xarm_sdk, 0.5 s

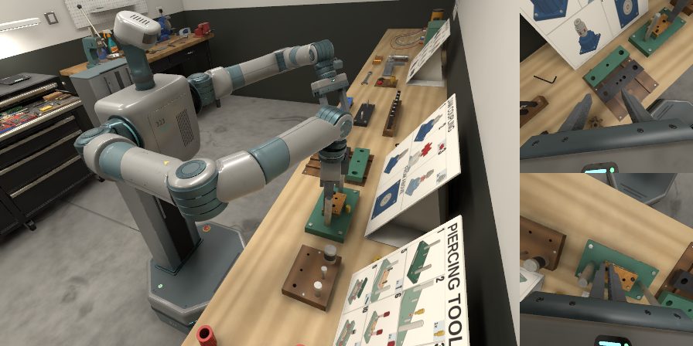R 679 -43 59, 0 0 -100, -24 97 0, 7. L 618 328 128, 37 -27 -89, -57 -82 1, 71. Base. Camera 815 -636 629, -41 70 -59, 89 44 -10
right.set_servo_cartesian([678.9, -43.2, 58.8, 179.9, -0.2, -165.9])
right.set_gripper_position(50)
left.set_servo_cartesian([618.4, 328.2, 128.4, 179.7, -27.3, -34.7])
left.set_gripper_position(471)
base.move(0.0, 0.0, 0.0)

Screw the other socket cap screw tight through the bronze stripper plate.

right.set_servo_cartesian([678.9, -43.1, 57.9, 180.1, -0.2, -231.7])
right.set_gripper_position(1)
left.set_servo_cartesian([618.5, 328.4, 128.2, 179.6, -27.3, -34.7])
base.move(-0.1, 0.1, 0.0)
